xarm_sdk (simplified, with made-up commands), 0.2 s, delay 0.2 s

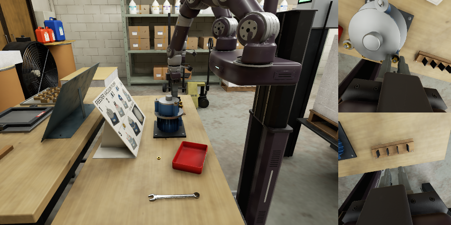R 263 -411 239, 0 0 -100, 1 -100 0, 20. L 315 -154 191, 0 1 -100, 14 -99 -1, 20. Base. Camera 373 892 534, -2 -92 -40, -100 3 -1
right.set_servo_cartesian([263.3, -411.0, 238.7, 179.8, -0.2, 0.5])
right.set_gripper_position(180)
left.set_servo_cartesian([315.0, -154.1, 190.9, -179.4, 0.1, 8.3])
left.set_gripper_position(181)
base.move(0.0, 0.0, 0.0)

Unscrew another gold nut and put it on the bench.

right.set_servo_cartesian([263.2, -411.2, 238.7, 179.8, -0.2, 0.5])
left.set_servo_cartesian([315.8, -154.1, 191.2, -179.6, 0.5, -40.6])
base.move(0.1, 0.1, 0.0)
